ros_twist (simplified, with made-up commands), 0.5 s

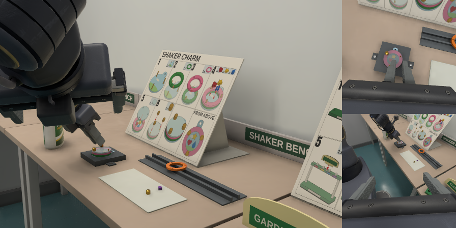R 278 -92 266, 25 82 -51, 96 -25 8, 110. L 432 409 64, 55 21 -81, 36 -93 0, 14. Camera 200 -570 370, 40 89 -23, 91 -41 1

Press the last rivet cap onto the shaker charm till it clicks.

right_twist: {linear: {x: 0.000, y: 0.000, z: 0.000}, angular: {x: 0.00, y: 0.00, z: 0.00}}
right_gripper: {position: 0.110}
left_twist: {linear: {x: 0.045, y: -0.201, z: -0.006}, angular: {x: 0.00, y: 0.00, z: -0.20}}
left_gripper: {position: 0.020}
